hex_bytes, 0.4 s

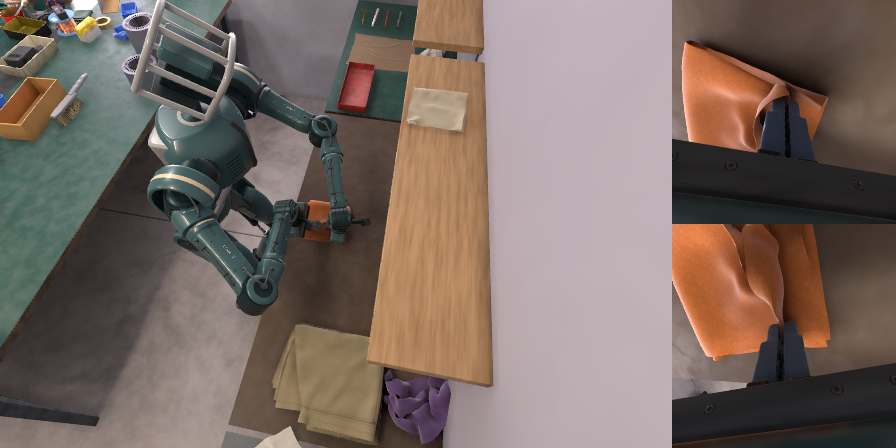R -98 1125 684, 26 93 27, -17 32 -93, 4. L 13 1126 663, 0 95 32, -15 32 -93, 2. Base. Camera 1929, 0 85 53, 100 0 0

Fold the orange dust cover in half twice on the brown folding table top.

80E8657A162F7DA79094A81587C78E62D7EF83AAC8800800800
